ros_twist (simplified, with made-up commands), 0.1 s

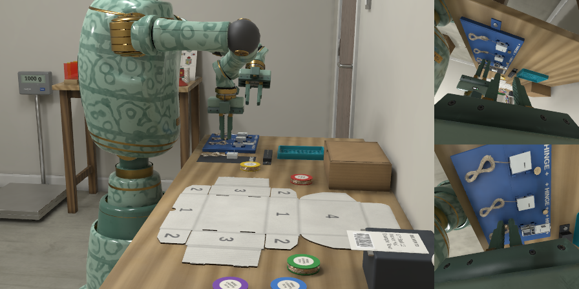R 312 -17 860, 0 0 -100, 100 1 0, 11. L 387 122 950, 0 -71 -70, 100 6 -5, 27. Base. Camera 517 -1730 1252, -13 96 -24, 99 13 0

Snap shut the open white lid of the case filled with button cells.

right_twist: {linear: {x: 0.191, y: -0.016, z: 0.000}, angular: {x: -0.01, y: 0.09, z: 0.09}}
right_gripper: {position: 0.008}
left_twist: {linear: {x: -0.005, y: -0.002, z: -0.004}, angular: {x: 0.03, y: 0.91, z: 0.88}}
left_gripper: {position: 0.027}
cmd_vel: {linear: {x: 0.000, y: 0.000}, angular: {z: 0.00}}
